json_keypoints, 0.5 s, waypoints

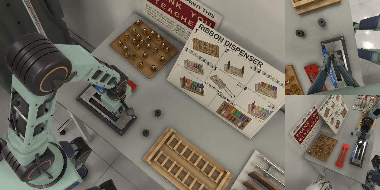R 352 51 57, 1 0 -100, -97 -26 -1, 14. Camera 171 -299 1129, 25 30 -92, 81 -59 3
{"arm": {"points": [350.9, 50.5, 176.6, 368.2, 55.1, 56.7, 335.3, 46.2, 56.4]}}

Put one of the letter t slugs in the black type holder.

{"arm": {"points": [350.9, 49.5, 172.2, 365.9, 53.6, 52.3, 337.9, 45.8, 52.1]}}
